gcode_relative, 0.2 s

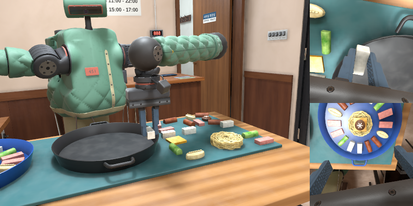R 535 -569 291, 0 0 -100, 0 -100 0, 110. L 797 -146 95, 0 0 -100, -33 -95 0, 21. Base. Camera 1332 -498 313, -80 56 -22, 58 81 -5

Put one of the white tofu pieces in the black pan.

T1 G91 G1 X-0.4 Y0.3 Z0.3
T2 G91 G1 X-14.1 Y-43.0 Z-2.2 A0.1 B0.1 C1.8 S19.1
